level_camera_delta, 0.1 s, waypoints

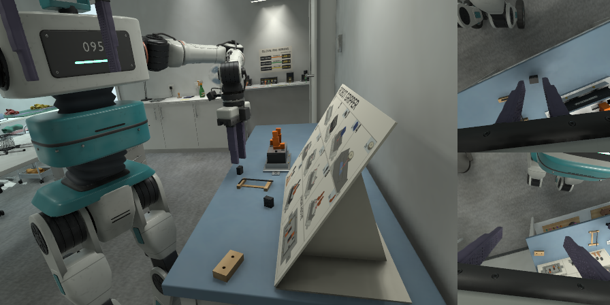R -261 -11 492, 0 100 0, 62 0 78, 128. L 2 294 819, 0 100 0, 50 0 86, 37. Base. Camera 351, -3 32 95, 99 10 0

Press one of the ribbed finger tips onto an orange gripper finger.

R500500500 L500519500500499500500 B500500500
